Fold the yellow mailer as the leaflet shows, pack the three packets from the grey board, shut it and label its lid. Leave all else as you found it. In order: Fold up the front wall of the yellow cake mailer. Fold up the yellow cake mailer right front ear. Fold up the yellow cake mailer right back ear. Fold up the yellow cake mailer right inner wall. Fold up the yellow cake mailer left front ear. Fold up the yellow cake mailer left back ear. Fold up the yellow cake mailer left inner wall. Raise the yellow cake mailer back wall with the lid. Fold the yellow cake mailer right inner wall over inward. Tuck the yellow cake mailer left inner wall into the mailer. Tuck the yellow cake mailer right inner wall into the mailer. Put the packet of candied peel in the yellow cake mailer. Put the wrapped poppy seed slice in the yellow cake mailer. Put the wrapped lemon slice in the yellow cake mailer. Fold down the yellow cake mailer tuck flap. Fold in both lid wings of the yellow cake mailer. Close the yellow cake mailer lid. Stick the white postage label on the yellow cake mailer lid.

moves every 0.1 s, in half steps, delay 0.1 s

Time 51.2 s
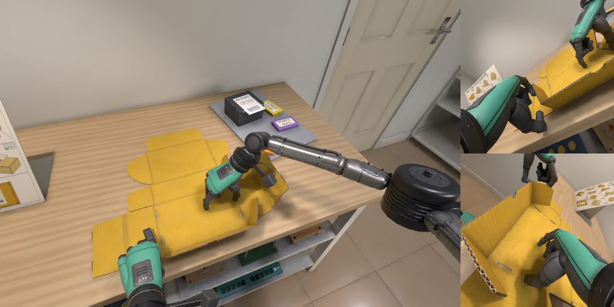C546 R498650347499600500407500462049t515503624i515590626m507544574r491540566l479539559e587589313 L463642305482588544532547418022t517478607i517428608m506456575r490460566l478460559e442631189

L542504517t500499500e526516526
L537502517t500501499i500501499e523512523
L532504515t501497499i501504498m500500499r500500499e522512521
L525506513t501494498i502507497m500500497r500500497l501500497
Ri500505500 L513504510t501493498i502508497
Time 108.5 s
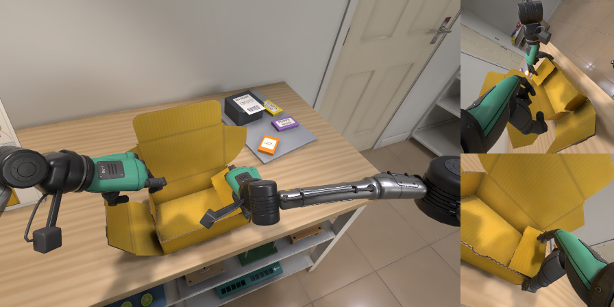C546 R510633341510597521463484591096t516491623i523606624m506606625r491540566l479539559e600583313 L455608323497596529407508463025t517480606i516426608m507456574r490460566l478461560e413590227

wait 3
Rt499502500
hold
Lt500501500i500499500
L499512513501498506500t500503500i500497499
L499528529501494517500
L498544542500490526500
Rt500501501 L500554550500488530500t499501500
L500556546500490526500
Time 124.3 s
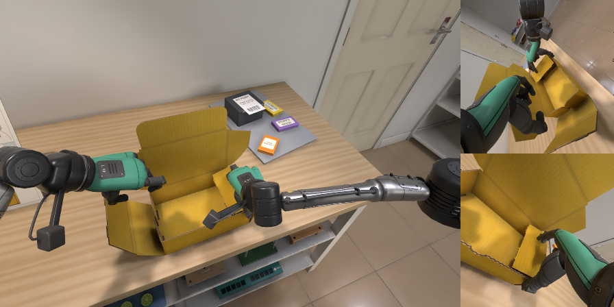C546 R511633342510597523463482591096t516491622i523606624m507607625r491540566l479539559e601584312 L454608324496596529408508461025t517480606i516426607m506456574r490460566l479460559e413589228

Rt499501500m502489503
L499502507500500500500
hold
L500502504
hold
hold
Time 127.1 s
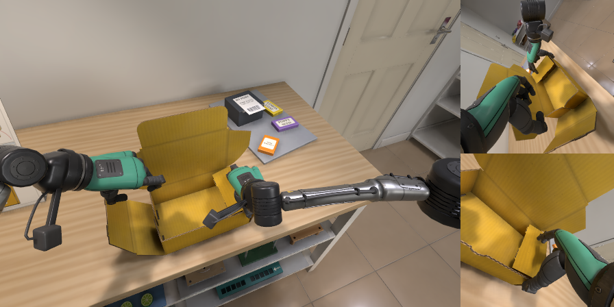C546 R511633342510597523463482591096t515491622i523606624m506607625r491540566l479539559e601584312 L454608324496596529408508461025t517480606i516426607m506456574r490460566l479460559e413589228

hold
Rm503486503
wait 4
Rm503486502
Rt500501500
hold
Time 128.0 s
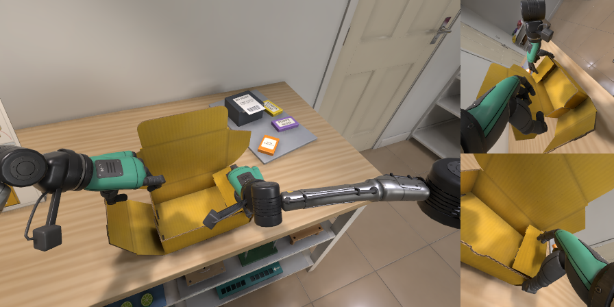C546 R511633342510597523463482591096t515491622i523606624m506607626r491540566l479539559e601584312 L454608324496596529408508461025t517480606i516426607m506456574r490460566l479460559e413589228

Rm502487502
hold
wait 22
Rm501487503
hold
hold
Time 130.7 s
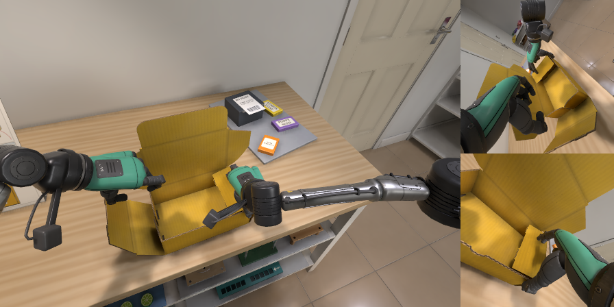C546 R511633342510597523463482591096t516490622i523606624m506606625r491540566l479539559e601584312 L454608324496596529408508461025t517480606i516426607m506456574r490460566l479460559e413589228

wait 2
Lt500501501i500499502
Lt501504508i500494510m500500510r500500503l500501501
Rm503486502 Lt501514515i501482516m499489531r499499523l502504511
Lt500524516i502474514m498460547r497477549l499494535
Lt500526510i504477507m498447541r496450552l495463547
Lt499519502i502488501m499452520r498436532l490436533
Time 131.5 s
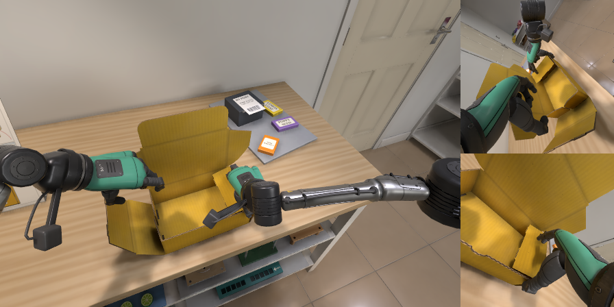C546 R511633342510597523463482591096t515490622i523606624m506607625r491540566l479539559e601584312 L454608324496596529408508461051t518493621i517407623m505447605r490460590l481464572e413589228

Rm503487503 Lt498509499i503496499r500452509l493441510
Lt498504499i502499500m500486499r501481499l497466494
Lr500492499l500488494
Rm502486503 Lm500495500
hold
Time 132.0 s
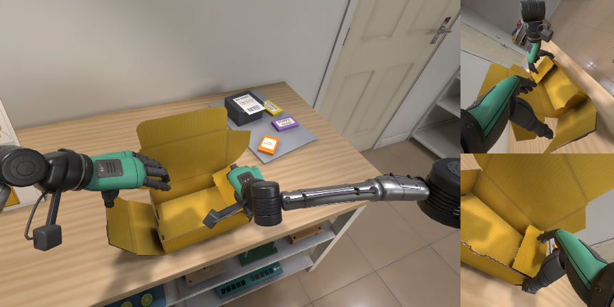C546 R511633342510597523463482591096t516490622i523606624m507607625r491540566l479539559e601584312 L454608324496596529408508461096t515512623i521394624m504396625r488397622l471397603e413589228

hold
Ll500498499
hold
L492504501499500498500t500492502i500503501m500503500r500503500l500504502
Rm502486504 L469506494501502491500t500486501i500509501m500509500r500509500l500509505
L441510484501504482500t500484501i500511501m500512500r500511499l500508504
L419514473501506476500t500488500i500512500m500512500r500510499l500507503
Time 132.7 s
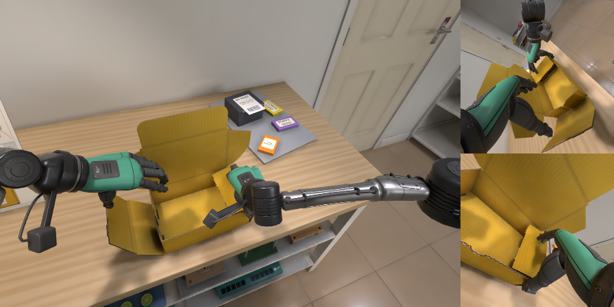C546 R511633342510597523463482591096t516490622i523606624m506607625r491540566l479539559e601584312 L452608323499596529408511462094t515506624i521398625m504397625r487397622l472401605e412590226

L407518470500506474500t500489500i500511500m500512500r500511500l501508503
L404520469501506471500t500488500i500511500m500512500r500513500l501509502e493504462
L412528472501506471500t500494500i500512500m500512500r500513500l500508501e496506476
L436546482502506475500t500496500i500505500m500505500r500510500l500505500
Rm502486502 L462562492506504478500t500497500i500505500m500505500l500504500
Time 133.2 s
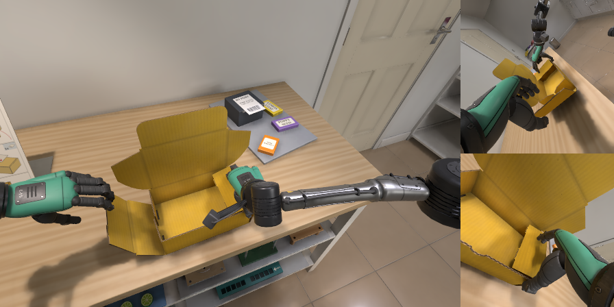C546 R511633342510597523463482591096t516491622i523606624m506607626r491540566l479539559e601584312 L429612314524592531412534467056t515487624i521417626m504416625r487416622l473414609e410592215

L482570499507504480500i500503500m500503500l500504500
Rm502486502 L493562503506504484500t500499500i500502500m500501500
L500538504t500490499i500507499m500504499
L500514504499500498500t500497500i500502500m500501500
Lt500491499i500505500m500504500
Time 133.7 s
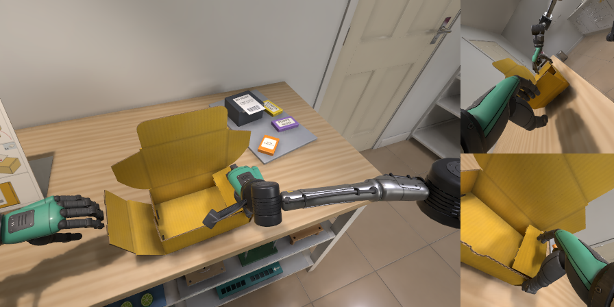C546 R511633342510597523463482591096t516490622i523606624m506606625r491540566l479539559e601584312 L424627312539585535417549473047t515484624i521423625m504421625r487421622l472420609e413599216

Lt500504500i500497500m500499500
hold
hold
hold
hold
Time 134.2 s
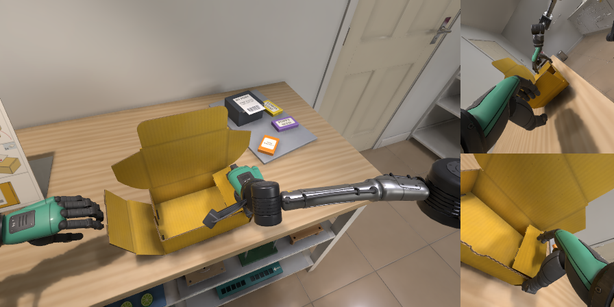C546 R511633342510597523463482591096t516490622i523606624m506606625r491540566l479539559e601584312 L424627312539585535417549472046t515483624i521423625m504422625r487421622l472420609e413599216

hold
hold
L502500504
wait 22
Rt501501500
hold
hold
hold
Rt500502501
hold
L513502510
L535506520501500497500
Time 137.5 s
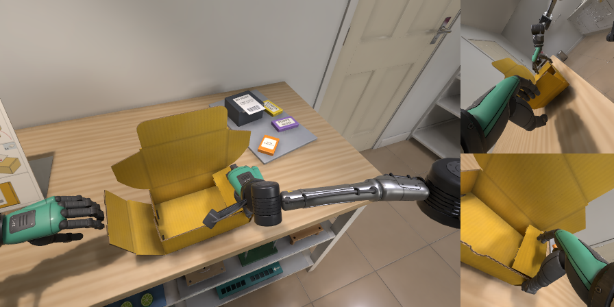C546 R511633342510597523463482591096t516490622i523606624m506606625r491540566l479539559e601584312 L425627312539585534417549472047t515483624i521422625m504422625r487421622l472420609e413599216

L551508528
L556508530501500497500e507510510
L554508529501500497500e507508512
L552510530500500496500e510512513
L548510527500500496500
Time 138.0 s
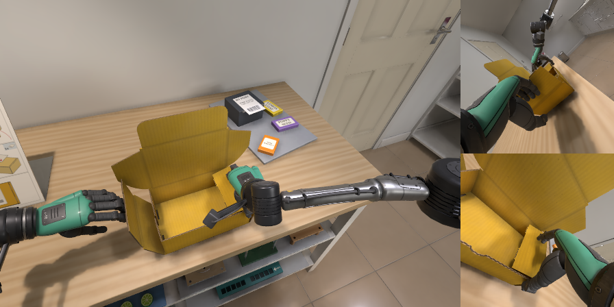C546 R511633343510597523463482591096t516490622i523606624m506606625r491540566l479539559e601584312 L437628318541584535418551473046t515483624i521422625m504422625r487421622l472420609e415601218

L546512526501500497500
L543512525
L544512522m500501500
Rt499502500 L543512519
L542514517499498503500
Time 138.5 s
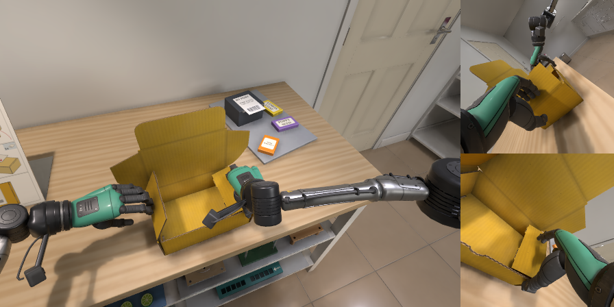C546 R510633342510597523463482591096t516490622i523606624m507607625r491540566l479539559e601584312 L450630324543583536419553473046t515483624i521424625m504422625r487421622l472420609e418605222

L542516517497498508500i500495501
L542518517494498511500i501493502m500499501
L533520516492498517500i501494501
L524524516492496521500i501497501
L516528513490496522500e497484512
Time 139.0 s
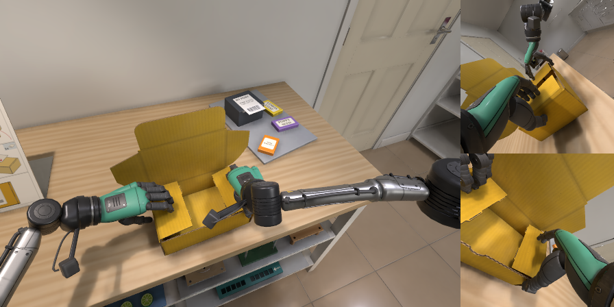C546 R511633342510597523463482591096t516491622i523606624m507607625r491540566l479539559e601584312 L459634327536587533416546470048t515484624i521421626m504422626r487421622l472420609e419606225

L510532509489496520500e497486512
L508536508492496517500m500501499r500503500l500502500e500492511
L508540508493496514500t501493500i499503499m500502499r500505500l500505500
L505538507493498514500t501491499i499504499
L505538507493498514500t501490499
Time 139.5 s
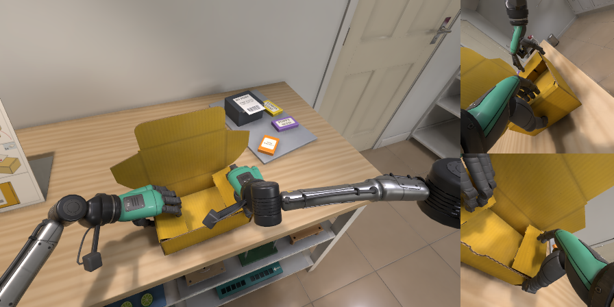C546 R511633342510597523463482591096t516491622i523606624m507607625r491540566l479539559e601584312 L461641328519594528411528464051t515487624i521419626m504422625r487424622l472422609e419603228

Rm501485502 L505530507496498510500t501489499m500501500
L504518505t501489499i500502500m500502500
L504510505498500501500
Rm501485503 Lt502491500m500501500
Lt502493500i501500500
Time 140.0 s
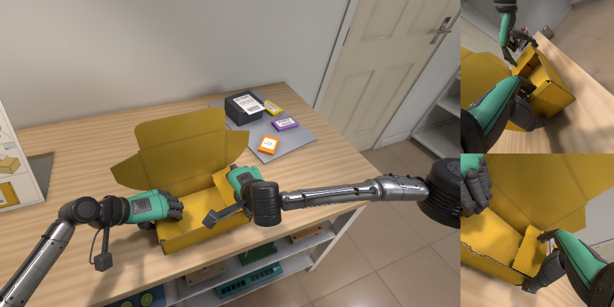C546 R510633342510597523463482591096t515491622i523606624m506607625r491540566l479539559e601584312 L461646328511596525410520462046t514485624i521423625m504424625r487426622l472424609e419603229

Lt502495500i501498500m500499500
Rt500501500 Lt501496500
Lt501497500i500498500
Rm501484503
L502506504t502494500i500501500
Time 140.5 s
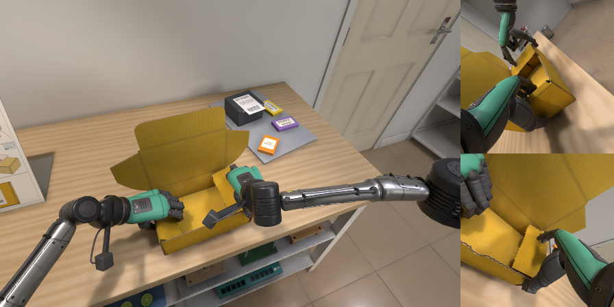C546 R510633342510597523463482591096t515491622i523606624m506607625r491540566l479539559e601584312 L461646329511596525410520462050t514486624i521421625m504423625r487426622l472424609e420603229

Lt502490499i500503500
Lt502488499i500504500m500501500
Lt502490499
Lt502491500i500502500
Lt502483498i499505500m500503500
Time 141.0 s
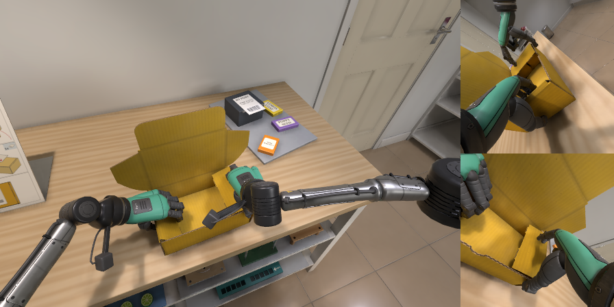C546 R510633342510597523463482591096t516491622i523606624m506607625r491540566l479539559e601584312 L461647328511596524410520462048t514485624i521422625m504424625r487426622l472424609e420603229

L502506504498500501500t503472494i499511498m500506499
L499506503497500503500t503472494i499511498
Rm502483503 L500506504497500503500t504471492i500513497m500508498r500504500l500503500
Rm503484503 L500502504497500503500t502477494i500513498m500508499r500506500l500506500
R506526499488500497500m503485503 L499502503498498505500t501480494i500513497m500508499r500506500l500506500
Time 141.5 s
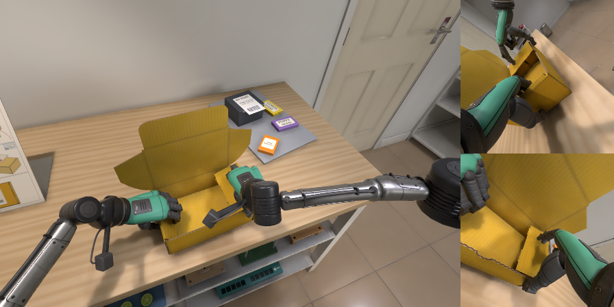C546 R511633343510597523463482591096t515491622i523606624m505606625r491540566l479539559e601584312 L460648328508597523409517461025t516470622i521431624m504430624r487427622l472425609e419603229

Rt501501500 L499500503498498505500t501481494i500513497m500507499r500505500l500505500
Rm504486503 L499500503497500503500t501479492i500514496m500507498r500505500l500505500
L499502503497500503500t501478492i499514496m500508498r500504500l500504500
R506526498 L496502502496498506500t502477491i499515496m501508498r500504500l500504500
Rm503487503 L496502502t502476490i499515495m501508498r500503500l500503500
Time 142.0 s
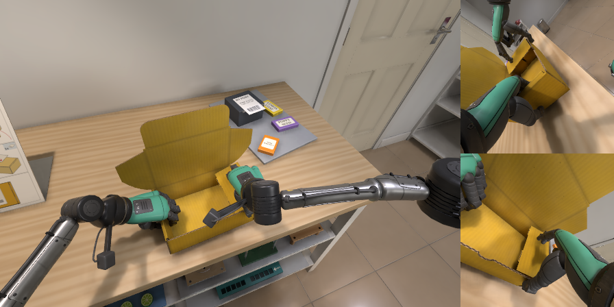C546 R511633343510597523463483591096t516492622i523606624m506605626r491540566l479539559e601584312 L460648328503598521409512460013t516464622i521436624m504437623r487436622l472434609e419602230

L494502502498500505500t502476490i500516495m501509498r500503500l500503500
L494502502498500505500i500516494m500510497r500504500l500503500
Rt500499501m503487502 L496502502498498505500i499516494m500510496r501506498l500503500
Rt500497501 L496502502499500498500t502478490i499516494m500510496r501506498l501503500
Rt499496501m503488502 L494502501506504482500
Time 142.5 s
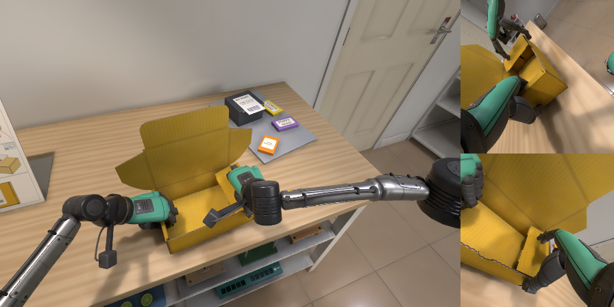C546 R511633342510597523463483591096t516491622i523606624m506605626r491540566l479539559e601584312 L458649327498598519409506459004t516459621i522440624m504440624r487440622l472438609e419601230

L491502499511506474500i499516494m500510496l500502500
L491502499513504470500
Rm503489502 L492500501510502476500i498517493m501511495r500505498l500503499
L494500502506500489500
Rm502489502 L494500502504500494500
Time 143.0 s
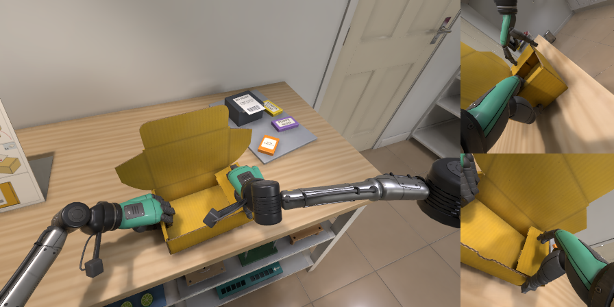C546 R511633343510597522463483591096t515487623i523606624m507605626r491540566l479539559e601584312 L458649327517595526410526464004t515460622i520441624m504442624r488441621l472438610e420605227

Rm502490502 Lt502476489i500514494l501503499
hold
hold
L496500502517498504500
L497500503530498513500
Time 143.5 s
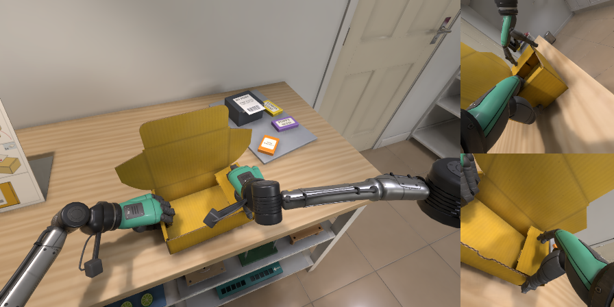C546 R511633343510597522463483591096t515487623i523606624m507605625r491540566l479539559e601584312 L458649327516595527410526465004t515460622i520442624m505442624r487441621l472439609e420605227

Rm501491502 L500502504539496520500e485500454
L502504506544496522500t501477490m500511494
L504508505542496521500
L502512506535496520500
L502520506532496519500
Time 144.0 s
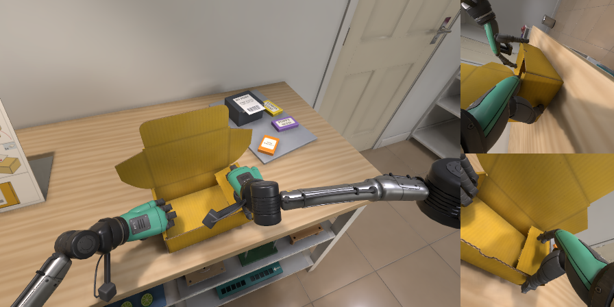C546 R511634342510597522463483591096t515488623i523606624m506606625r491540566l479539559e601584312 L458648328497583555407517468004t518461622i520442624m505442624r487441621l472439609e416605217

L502526504532498519500t496475488i500512495l501502500
L502530504524500516500t499472485m499506497l500501500
hold
hold
hold
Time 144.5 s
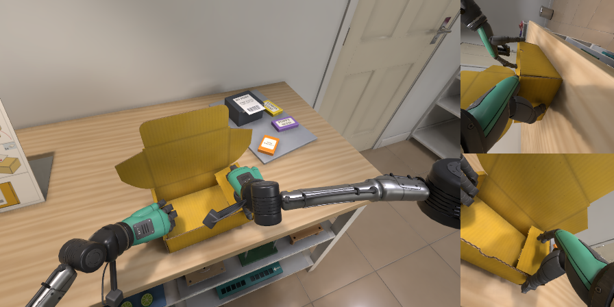C546 R511634342510597522463483591096t515488623i523606624m507607625r491540566l479539559e601584312 L458648329490577563406514468004t522462622i521443624m504443624r488442621l473440609e416605214

hold
L502534504t498485495i499506498m500503499r500502500
L502538504t500500501i500501500m501500500r500501500l500499500
Rm501489503 Lt500501500i500499500m500499500r500499500
Lt499501500i500498500m500498500r500498500l500498500
Rm501488503 Lt499501499i500497500m499497500r500497500l500497500
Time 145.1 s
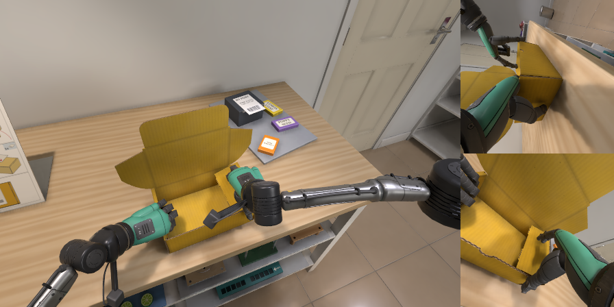C546 R511634342510597522463483591096t515488623i523606624m507607625r491540566l479539559e601584312 L458647329490576564406514468008t523465624i521442624m504442624r487441621l473439609e416605214

Lt499501499i500497500m500497500r500496500l500497500
Lt496506500i500494501m500494501r500493500l500493500
Lt494507501
Rm500488502 Lt494507501i500495501m500495501
Rm500487502 Lt496503501
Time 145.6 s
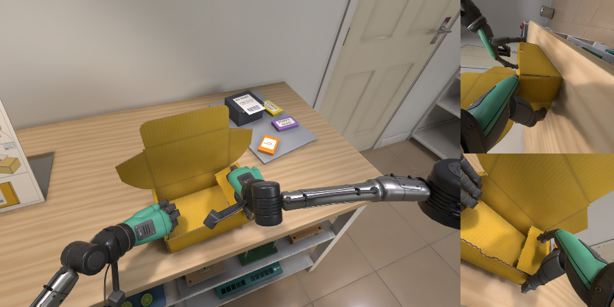C546 R511634342510597522463483591096t515488623i523606624m507607625r491540566l479539559e601584312 L458647329490575566406515469021t518471624i521436625m504435625r487434621l473432609e416605214

hold
L497538499508500508500t499503500i500496500m500496500r500497500l499497500
L497528499t500506500i500493500m500493500r500493500l499494500
L496516500m500494500
L498506501505502507500t500504500r500496500l500496500
